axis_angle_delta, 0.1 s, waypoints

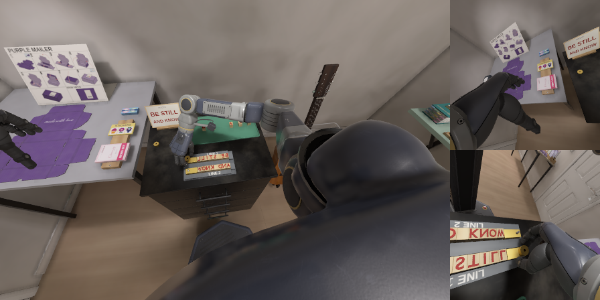R 458 -62 868, 0 0 -100, -51 86 0, 31, tips 15 24 124, 24 69 126, 7 70 125, -10 40 66, -21 39 59. L 511 264 1141, 0 0 -100, -100 0 0, 96, tips 15 12 123, 21 -106 124, 4 -106 125, -13 -107 122, -28 -104 102. Base. Head -31 57. Camera 94 -35 1443, 47 -28 -84, -51 -86 0

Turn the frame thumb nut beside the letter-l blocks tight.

right position: 0.1 0.1 0.0; rotation: 0.01 0.00 1.00 15.6; thumb: 0.0 0.0 0.0; index: 0.0 0.0 0.0; middle: 0.0 0.0 0.0; ring: 0.0 0.0 -0.1; little: 0.0 0.1 -0.1
left position: 0.0 0.1 0.0; rotation: -0.62 -0.78 0.00 0.1
base: 0.0 0.0 0.0
head: 0.4 -0.2
